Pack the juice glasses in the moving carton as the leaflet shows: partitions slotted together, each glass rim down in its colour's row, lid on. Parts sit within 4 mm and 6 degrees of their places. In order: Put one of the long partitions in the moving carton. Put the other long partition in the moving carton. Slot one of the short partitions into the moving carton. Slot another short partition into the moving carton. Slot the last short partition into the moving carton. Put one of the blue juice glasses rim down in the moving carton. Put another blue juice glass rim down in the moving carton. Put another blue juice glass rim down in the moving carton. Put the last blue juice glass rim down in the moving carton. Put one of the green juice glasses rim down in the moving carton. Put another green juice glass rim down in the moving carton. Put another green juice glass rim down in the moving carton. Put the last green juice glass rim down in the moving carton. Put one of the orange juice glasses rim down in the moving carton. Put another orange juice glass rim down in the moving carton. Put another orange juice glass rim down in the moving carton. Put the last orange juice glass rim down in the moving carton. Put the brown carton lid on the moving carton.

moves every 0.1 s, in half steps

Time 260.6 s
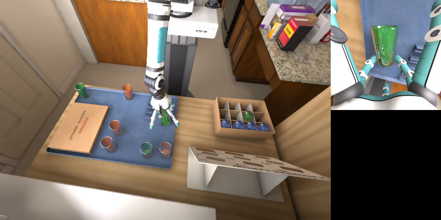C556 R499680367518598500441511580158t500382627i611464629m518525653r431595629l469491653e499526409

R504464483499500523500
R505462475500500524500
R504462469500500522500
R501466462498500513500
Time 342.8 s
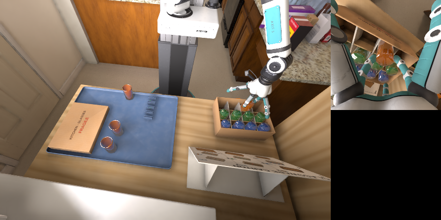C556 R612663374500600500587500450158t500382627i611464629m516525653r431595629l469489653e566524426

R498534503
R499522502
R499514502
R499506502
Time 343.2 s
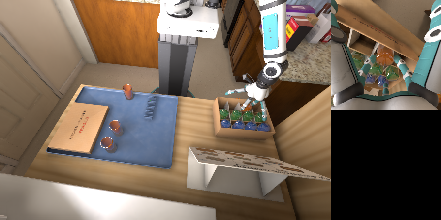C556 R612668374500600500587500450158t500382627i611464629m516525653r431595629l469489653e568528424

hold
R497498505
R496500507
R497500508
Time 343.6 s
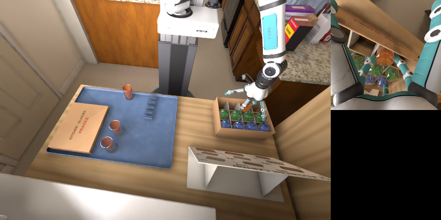C556 R612669374500600500587499450158t500382627i611464629m516525653r431595629l469489653e568528424

R497500508
hold
hold
hold
Rm506501500l496499500
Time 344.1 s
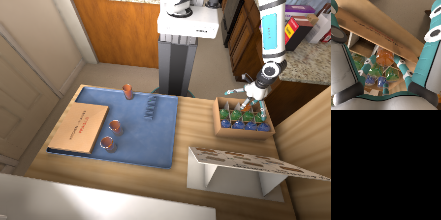C556 R612669375500600499587499450158t500382627i611464629m516525653r431595629l469489653e568528425

Rm507500500
Rm508500500l495500500
Rm504503500l496499500
Rm500505500l496499499
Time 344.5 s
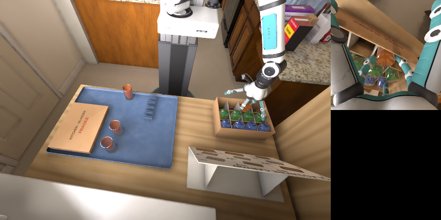C556 R611669375500600500587500450158t500382627i611464629m522524653r431595629l465490653e568528425

Rm497508499l496497499
Rm496508499l497496499
Rm496508499l497496499
Rm502504499l496498499
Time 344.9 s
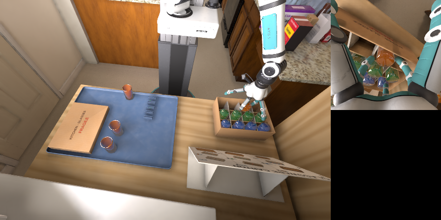C556 R611669375500600500587500450158t500382627i611464629m518532652r431595629l462486651e568528425

R498498503m506501499l498501499
Rm507500499l501502499
Rm504500499l503502499
R497494501m500498498l504502498
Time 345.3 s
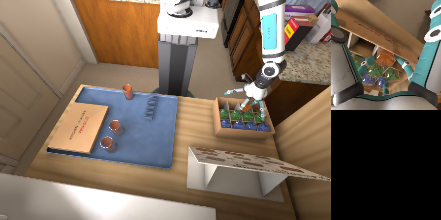C556 R611669375500600500587500450158t500382627i611464629m524533651r431595629l461487650e568528425

R494474501m498497498l504501498
R486454500500502500500m497496498l504501498
R453458495500510500500m497497498l503501498
R417476487500518500500
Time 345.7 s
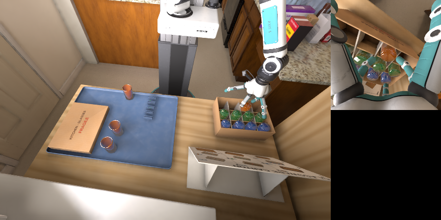C556 R607662374500600500585500448158t500382627i611464629m521529648r431595629l466489648e564522426

R393488480500524500500
R382494478500526500500m500499499
R376496479500526500500
R376494479500526500500
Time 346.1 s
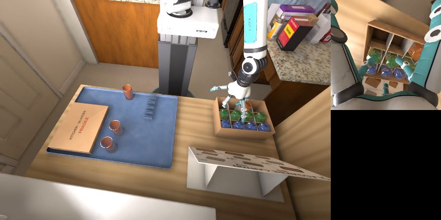C556 R582661369501600500574499433158t500382627i611464629m520528647r431595629l467489647e552516423

R376494479501526503500
R378496480501526503500
R378496480499526502500
R376496479500526500500
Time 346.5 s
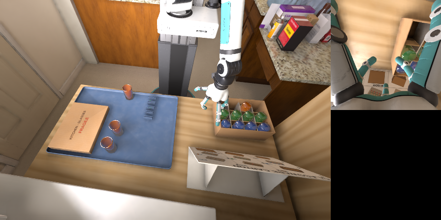C556 R556660364501600500559499419158t500382627i611464629m520528647r431595629l467489647e538513420

R378494478500526500500
R376496479499526502500
R376496479501526503500
R376496479501528503500
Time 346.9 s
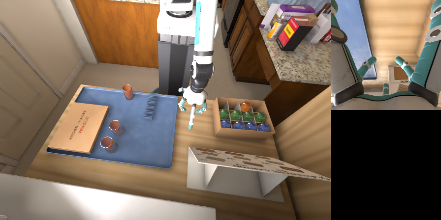C556 R529660359501600500542500409158t500382627i611464629m520528647r431595629l467489647e524513417

R378496478499528502500
R378496478499526502500
R378496480500526500500
R378496480500526500500
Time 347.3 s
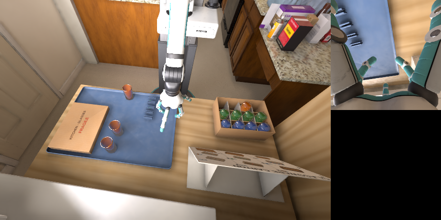C556 R506659355501600500525500403158t500382627i611464629m520528647r431595629l467489647e510515415

R376496479499526502500
R378494478501526503500
R378496478501526503500
R378496478499526502500
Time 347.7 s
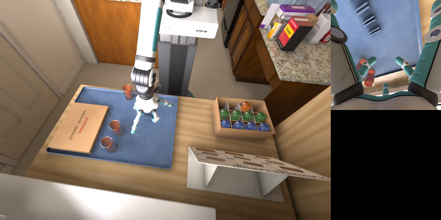C556 R476659349500600500503500400158t500382627i611464629m520528647r431595629l467489647e497520414

R378496480500526500500
R380496481500526500500
R390496481499524502500
R403496483499522502500
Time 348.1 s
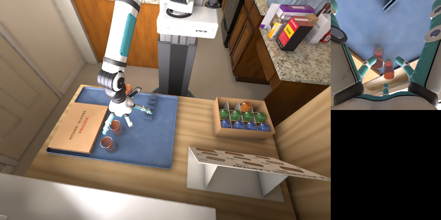C556 R450658344501600500484501401158t500382627i611464629m520528647r431595629l467489647e484529413

R427496487499516502500
R451496494499512502500
R477496499
R493498500
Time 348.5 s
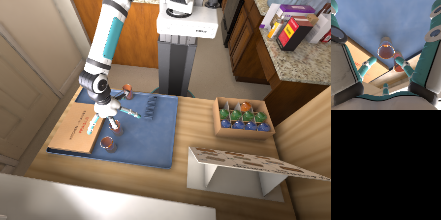C556 R439658342501600500475500403158t500382627i611464629m520528647r431595629l467489647e479534413

hold
R502498501
hold
hold
R502498501
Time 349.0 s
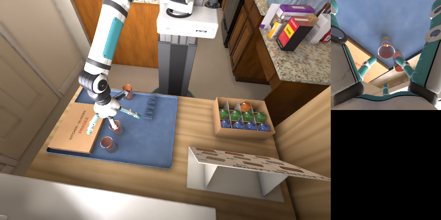C556 R439658342500600500475500403158t500382627i611464629m520528647r431595629l467489647e479534413

R504498501
hold
hold
hold
Rm505507500l492497500
